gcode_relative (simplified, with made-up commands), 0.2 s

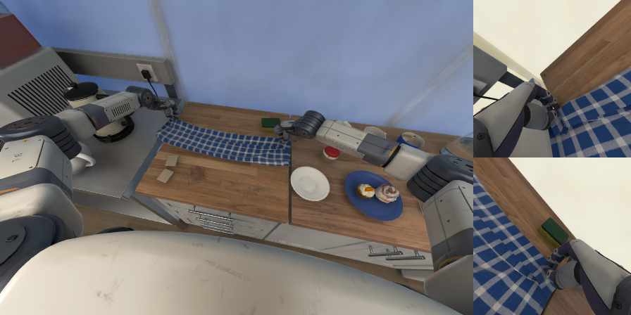R 631 -114 29, 0 -1 -100, 96 29 0, 0, tips 17 42 122, 24 57 125, 7 56 125, -10 42 56, -22 42 51. L 682 444 26, -1 0 -100, -99 11 1, 0, tips 17 -46 121, 24 -58 125, 8 -55 124, -10 -42 56, -22 -42 51. Base. Camera 120 12 590, 56 10 -83, 17 -98 0

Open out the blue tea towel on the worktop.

T1 G91 G1 X0.0 Y0.0 Z0.0 A0.0 B0.0 C0.0 S25.7
T1 M100 (thumb) -3.1 -36.0 9.0
T1 M100 (index) 1.9 23.0 3.9
T1 M100 (middle) 0.7 24.1 4.0
T1 M100 (ring) 0.0 -1.0 4.0
T1 M100 (little) 0.3 -1.3 4.8
T2 G91 G1 X0.0 Y0.0 Z0.0 A0.0 B0.0 C0.0 S25.8
T2 M100 (thumb) -2.1 37.0 8.1
T2 M100 (index) 1.8 -23.3 3.1
T2 M100 (middle) 0.7 -22.2 4.1
T2 M100 (ring) 0.0 1.0 5.0
T2 M100 (little) 0.1 3.0 5.1
